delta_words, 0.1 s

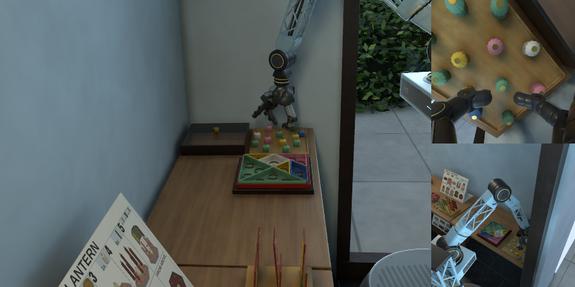R 212 696 1895, -5 100 7, -56 -9 82, 33, tips 0 -30 158, 30 123 158, 0 26 160, -30 121 160. Base. Camera 1551, -2 37 93, 100 6 0

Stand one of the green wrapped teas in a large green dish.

R down 6 tipaway 0 open 1t500500500i500502499m500501500r500505496 B500500500
